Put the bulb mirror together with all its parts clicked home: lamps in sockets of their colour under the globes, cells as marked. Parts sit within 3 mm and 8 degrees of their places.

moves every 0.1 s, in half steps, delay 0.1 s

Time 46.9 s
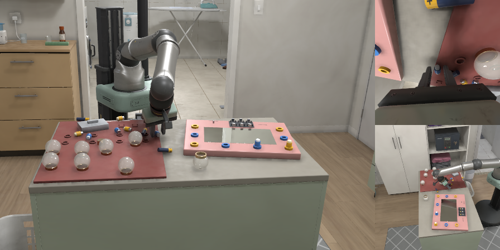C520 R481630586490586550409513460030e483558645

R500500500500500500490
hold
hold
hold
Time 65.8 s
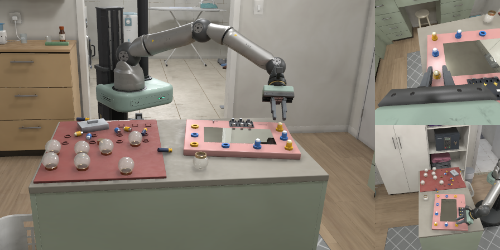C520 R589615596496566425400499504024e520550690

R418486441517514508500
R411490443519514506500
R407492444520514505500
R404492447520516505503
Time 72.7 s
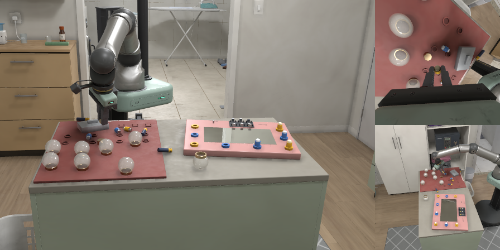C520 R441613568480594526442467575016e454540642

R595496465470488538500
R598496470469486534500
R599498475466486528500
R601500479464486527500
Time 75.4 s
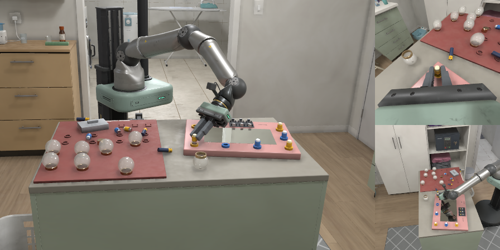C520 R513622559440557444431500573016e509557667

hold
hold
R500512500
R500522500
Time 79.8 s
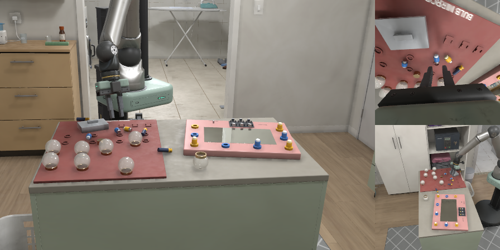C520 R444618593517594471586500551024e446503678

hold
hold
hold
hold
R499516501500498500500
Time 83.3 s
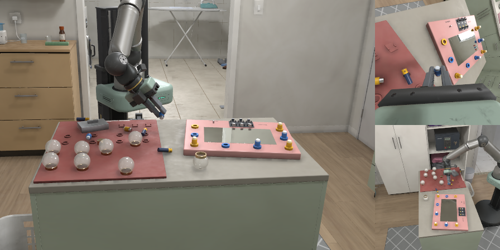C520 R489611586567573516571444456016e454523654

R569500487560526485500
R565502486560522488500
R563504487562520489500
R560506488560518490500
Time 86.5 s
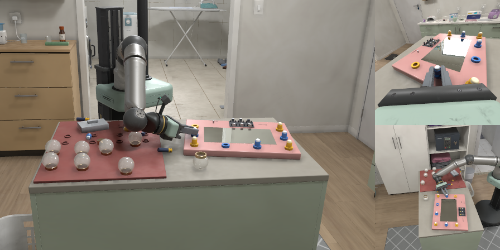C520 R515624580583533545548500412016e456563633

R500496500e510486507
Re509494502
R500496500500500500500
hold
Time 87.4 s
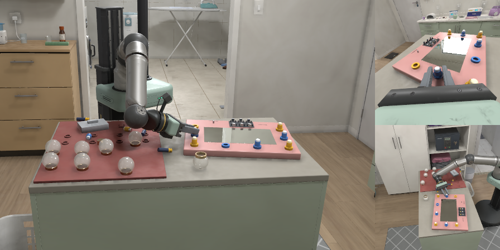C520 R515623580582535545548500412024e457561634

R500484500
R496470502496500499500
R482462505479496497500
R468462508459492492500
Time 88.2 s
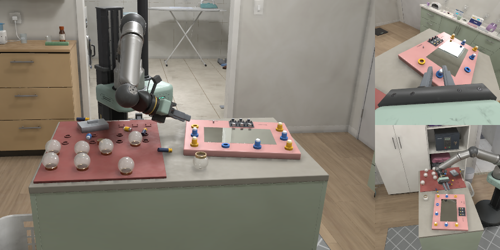C520 R504612583581548533555457428027e453538643

R445492512435476500500e490440537
R447492514435474500500e486444539
R445494512436472501500
R445496512438472505500
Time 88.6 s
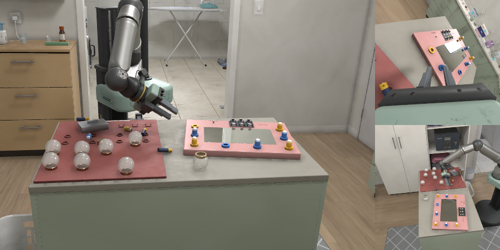C520 R492611586577561520564430469029e450526651

R444498514438470508500
R443498515440466510500
R441498514442464512500
R441500514443464515500
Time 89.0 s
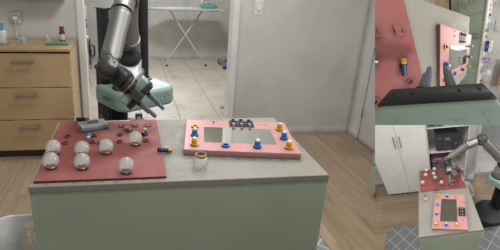C520 R479610589569572507570431519029e445516660

R443502515444462517500
R441504517447460519500
R440506518449460523500
R443506518450460525500
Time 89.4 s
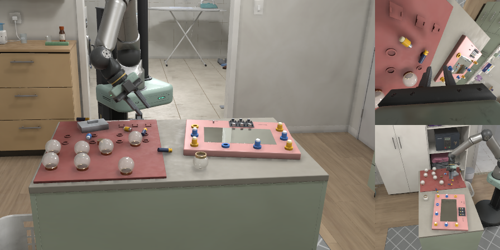C520 R466611592559580493565458564029e441508669

R446508518457462523500
R453512516463466523500
R464518513472472518500
R475524510482480513500
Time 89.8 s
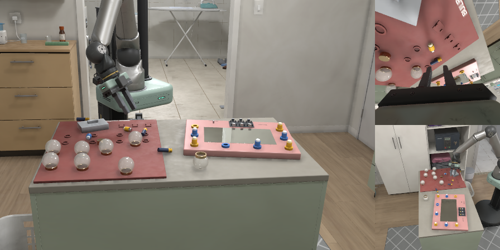C520 R455613596548586481548492588029e438504675

R486524503492490509500
R496518502
R500512500
hold
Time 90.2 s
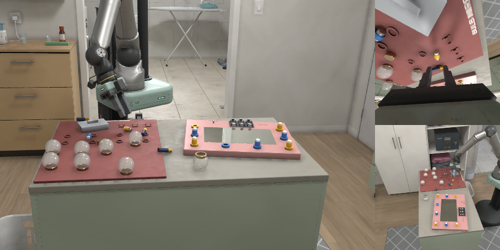C520 R452617597545587480542500591029e437505674

hold
hold
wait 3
R500516500
R501536499
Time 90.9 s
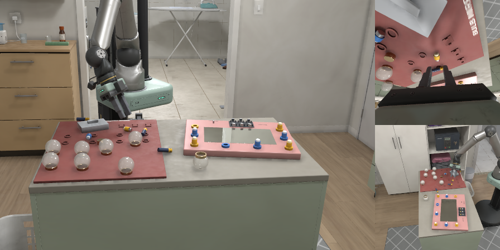C520 R452618597545587479542500591029e437506673

R501548499
R499548501
R499538501
R500524500
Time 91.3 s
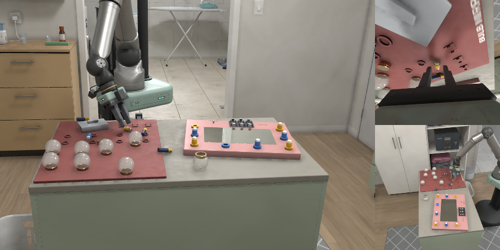C520 R452628597545587480542499591029e436510667

R500510500
hold
hold
R500500500499502499491
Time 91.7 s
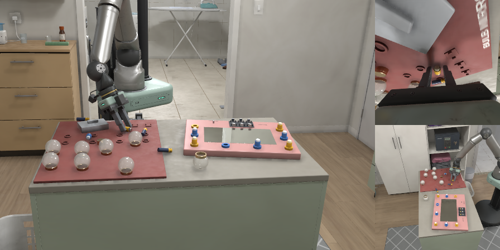C520 R452630597545587480542500591029e436510666

hold
R500500500500500500500
hold
hold
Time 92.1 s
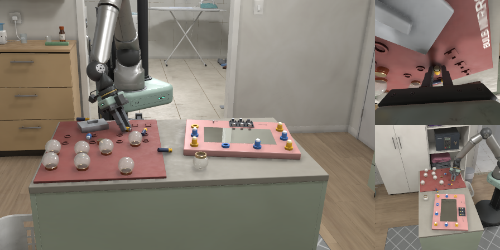C520 R452630597545587479542500591020e435510667

R500500500500500500480
hold
hold
hold
R500486500e512494508
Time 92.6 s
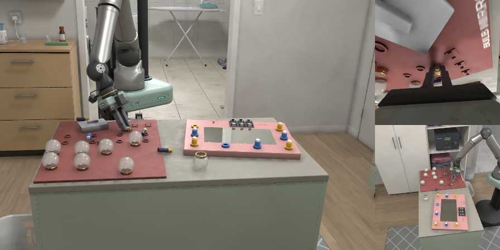C520 R452630597545587479542500591016e435510667

R503468500500498503500e519486518
R516450504508492515500
R531438507517484526500
R549446509521476539500
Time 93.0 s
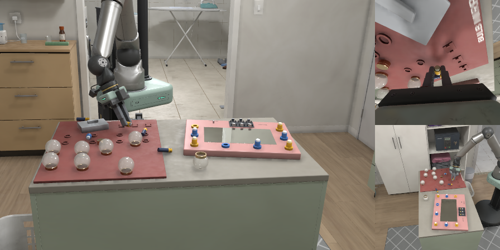C520 R455622597540590484538499592016e443506672

R551460509523470549500
R553472508521470554500
R553480505515470557500
R555488502511468559500
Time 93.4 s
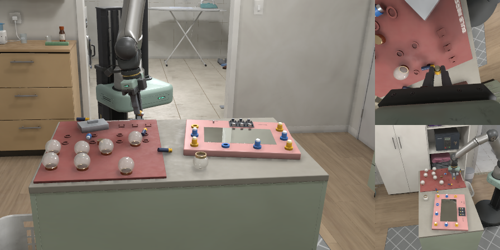C520 R466613599505600504519495598016e462508674

R559492500508468559500
R568494497503470559500
R575496495497470560500
R580500495493468558500
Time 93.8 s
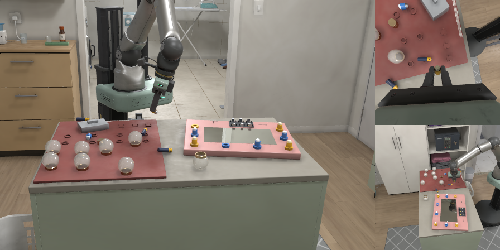C520 R480611599461592504498494600016e483518674

R589504498490468556500e610572525
R593506502485470552500
R594510505485472546500
R584512506486478539500
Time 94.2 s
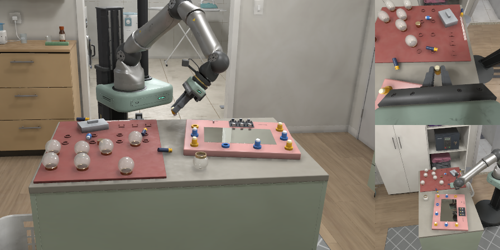C520 R500612599429568484476498597016e505534680

R571516508487482529500
R547524508491488519500
R526530505495492509500
R510526501499496504500
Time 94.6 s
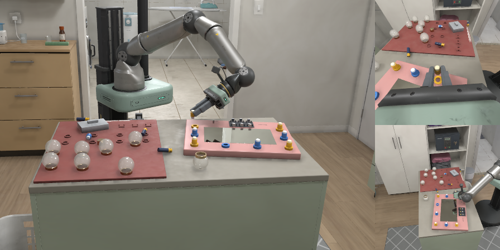C520 R513616600419551470465500594016e515546684

R503518503
hold
R500504500
hold
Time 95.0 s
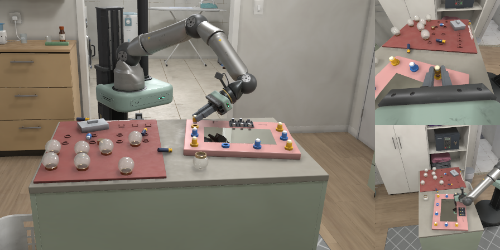C520 R514619600419550469464500593016e516547684

hold
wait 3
R500504500
R500510500
R500514500
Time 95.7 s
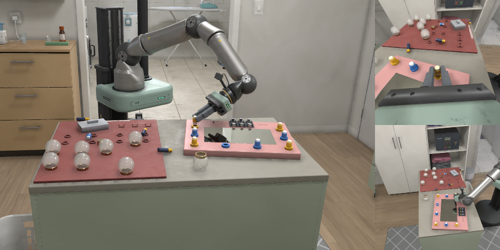C520 R514621600419550469464500593016e516548684

R500514500
hold
R500504500
hold
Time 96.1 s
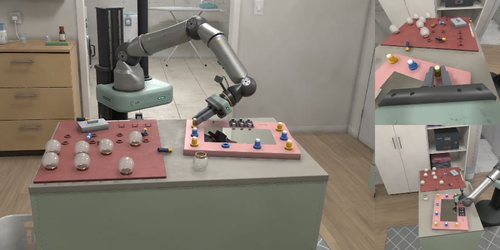C520 R514622600419550469464500593016e516549683

hold
R500510500
R500520500
R500526500
R500534500
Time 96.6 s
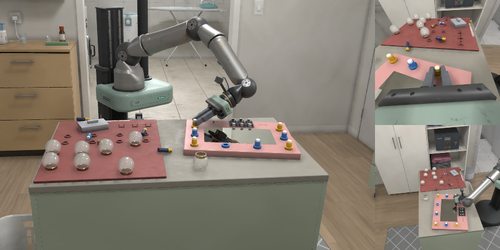C520 R514623600418548468464501593016e517551683

R500534500
R499526501
R499514501
R499500501
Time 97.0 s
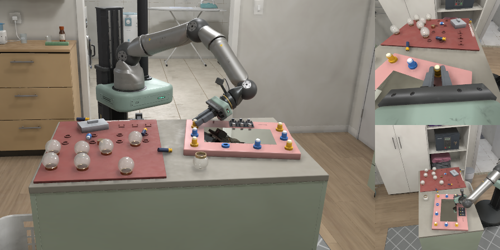C520 R514624600418548468464500593016e517551683

R499496501503500494500
hold
hold
R500498500500500500510
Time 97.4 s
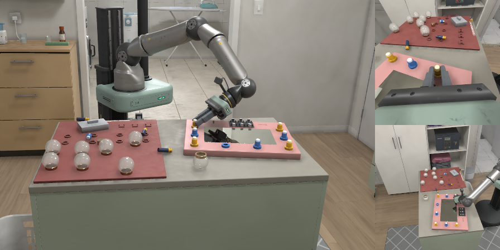C520 R514624600420551469464500593016e516549683

R500498500500500500508
hold
R500496500
R499484501
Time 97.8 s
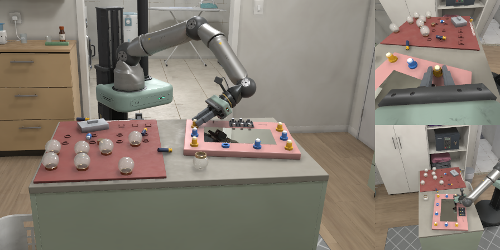C520 R514623600420551469464500593024e516549683

R496472499503500500500
R477464487516500501500
R455460472531500502500
R432466462547498499500
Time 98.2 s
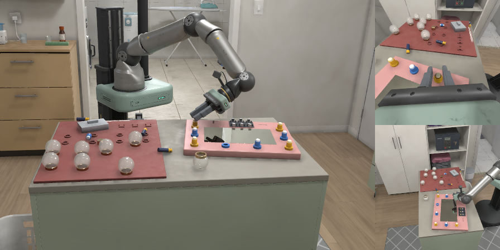C520 R509616597419553475464488592024e511544679

R419474458556496495503
R410482458560494490500
R409486460560492488500
R406490463559490483500
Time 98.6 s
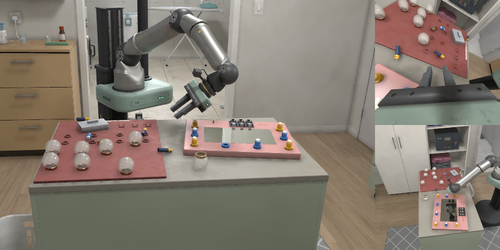C520 R490611588424564498458452577027e496540664

R404492466557488479503
R405494470556488475500e427504444
R405496473552486469500
R403498476548484465500
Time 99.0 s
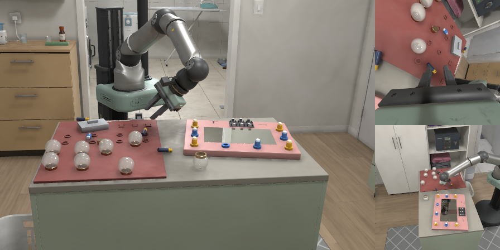C520 R469610581436574521440435547030e479540651

R401498480545482463500
R403502481541480459500
R403502484536480455500
R402504489532480453500
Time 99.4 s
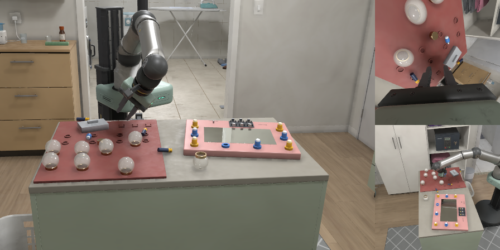C520 R447610577456581538417447516030e459542642

R408508491526480454500
R426508495518484462500e416518482
R448508498512488473500e412516487
R457510499509488476500e400522490
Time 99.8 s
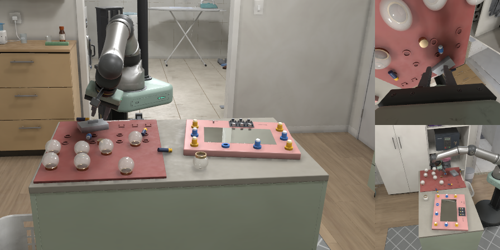C520 R430611576475585547404473498030e439546637

R459512497506490479500e402530494
R464520497503492481500e415538495
R479524499501494487500e440530497
R492520500
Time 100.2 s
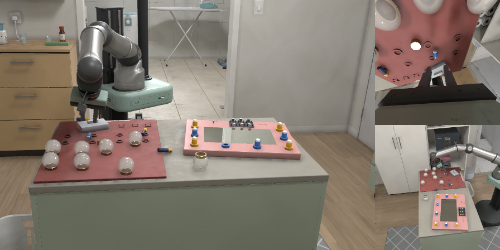C520 R422615576484586548401486491030e420553636

R500512500
hold
hold
hold
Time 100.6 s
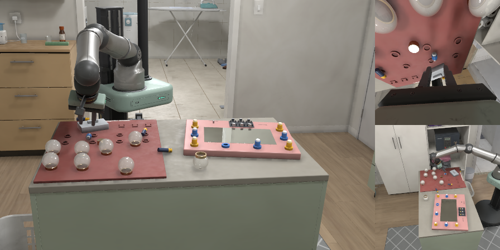C520 R422617576484586548401487491030e420554636

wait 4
R501518501501504499500
R500536503501506499500
R499548501
R500548500
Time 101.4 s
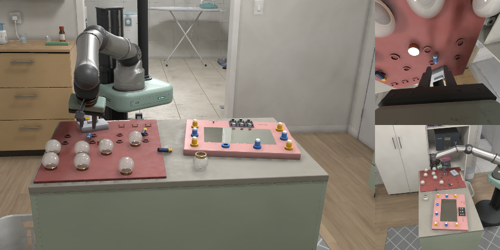C520 R422622576486586549401487494030e419557635

R500538500
R500524500
R500510500
hold
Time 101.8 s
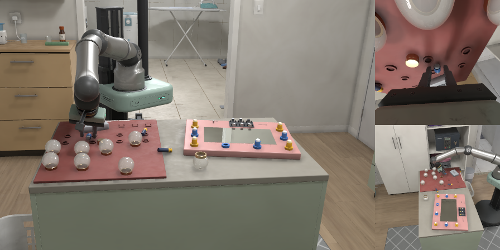C520 R422629576486586549401487494030e419559634

hold
R500500500500502500490
hold
R500500500500500500500
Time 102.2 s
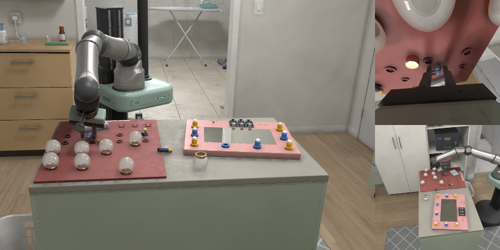C520 R422630576486586549401487495020e419559634

hold
R500500500500500500480
hold
hold
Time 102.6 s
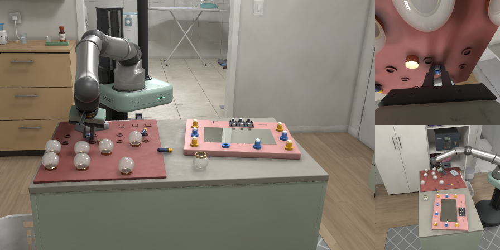C520 R422630576486586549401487494016e419559634

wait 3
R500484500
R506466497497500503500
R526448483489500515500
R552442469483502528500
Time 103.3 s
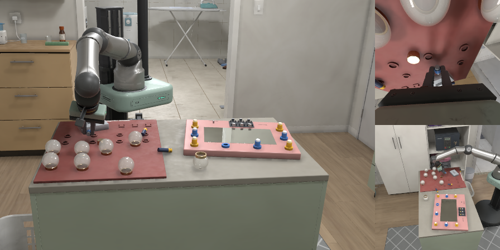C520 R424623574482587546402482495016e422555635

R575450457473504535500
R587464452466504537500
R596474452462504536500
R601482455457504532500
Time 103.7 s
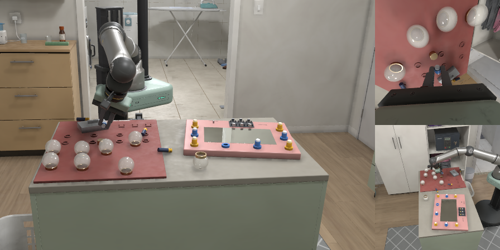C520 R443614564460588526410457506016e441551635

R604488457454502526500
R606490462454502523500e577498514
R608492469453502519500e571498514
R611494474452502513500
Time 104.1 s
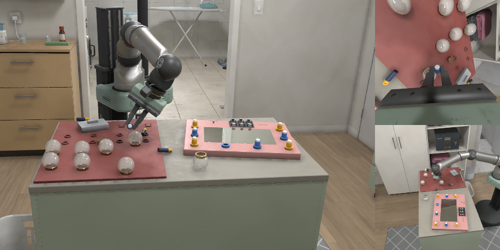C520 R467612556444583497419447526016e459551638

R612494478452500508500
R614498482452498505500
R613500490455498502500
R615500497455498499500
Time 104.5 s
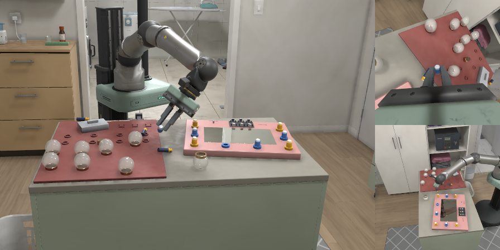C520 R492611552441574468421456543016e475551643

R613502501456498495500
R615504505456496492500
R614506512457496490500
R611508518460494488500e552514529
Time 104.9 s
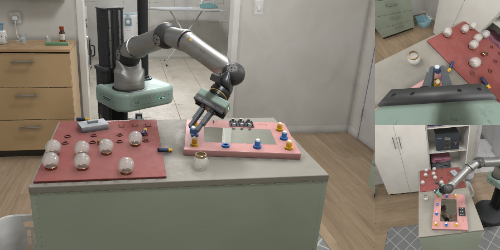C520 R518611554446562443419477553016e489553650

R601510520464494486500
R584512520468494487500
R563520517478496491500
R537528510487498493500
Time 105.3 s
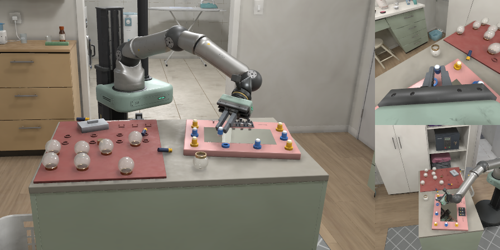C520 R537615558453552428415497553016e498557656

R516526504
R506520503
R500510500
hold
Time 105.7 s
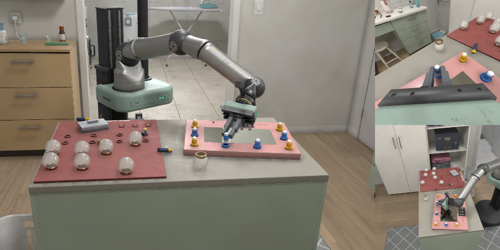C520 R539619558454550427415500553016e500560656

R499500499
hold
hold
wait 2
R500504500
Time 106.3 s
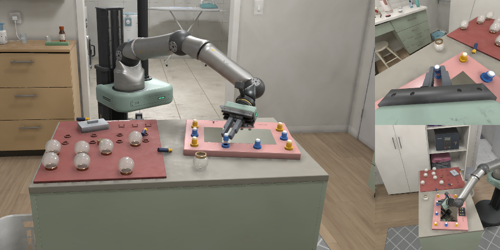C520 R539619558454550427415500553016e500560656

R500510500
R501514501
R501514501
R500510500
